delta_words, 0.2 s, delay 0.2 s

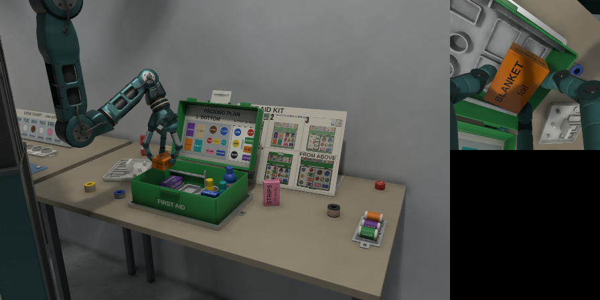R -220 423 1174, -14 99 2, -88 -14 45, 50, tips 0 -45 154, 24 14 152, -24 14 153. Base. Camera 1391, -1 33 94, 100 3 0

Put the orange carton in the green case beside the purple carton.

R left 41 down 48 away 20 cw 1 tipleft 2 close 15t500505500i497498499m503498499 B500500500
